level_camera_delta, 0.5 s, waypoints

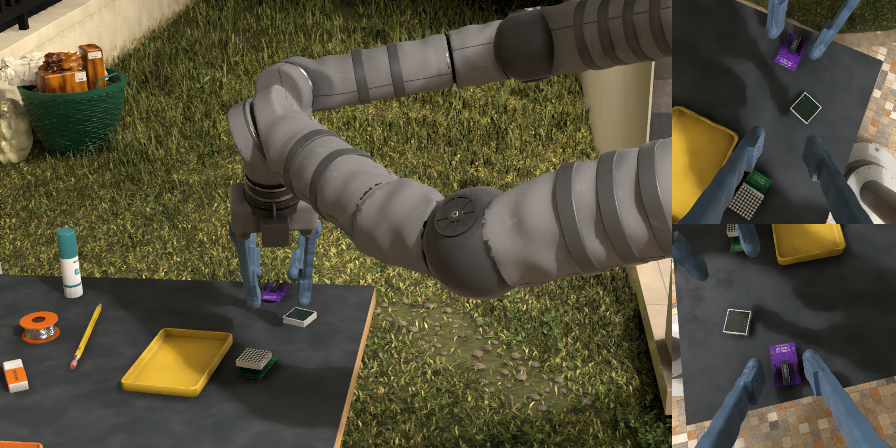R -105 624 1396, -11 87 -49, -97 0 23, 42. L -91 594 1256, -3 94 34, 100 1 7, 44. Camera 1461, -1 37 93, 100 3 0

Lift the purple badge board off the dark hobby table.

R499514497500500500497 L500500500
